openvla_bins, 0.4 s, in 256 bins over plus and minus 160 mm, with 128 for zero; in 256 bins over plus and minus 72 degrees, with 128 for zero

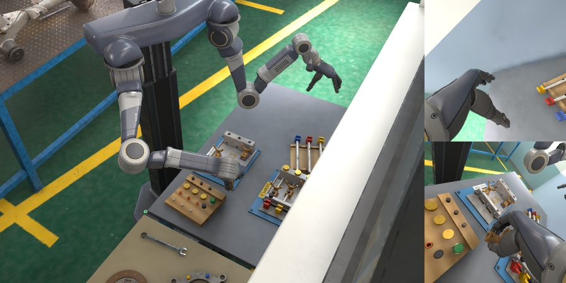R 64 161 1629, 4 73 68, 21 -67 71, 17, tips 15 29 124, 23 61 125, 7 61 125, -10 42 57, -22 41 52. L 461 -217 1804, 1 70 71, -100 -4 5, 96, tips 15 12 123, 21 -106 124, 4 -106 125, -13 -107 122, -28 -104 102. Base. Camera 1358, -2 -70 -71

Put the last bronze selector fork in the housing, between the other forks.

132 78 161 126 97 95 7 127 128 128 128 128 128 128 128 128 128 128 128 128 129 127 128 128 128 128 128 128 255 128 128 128 128 128 128 128 128 128 128 128 128 128 128 128 128 128 128
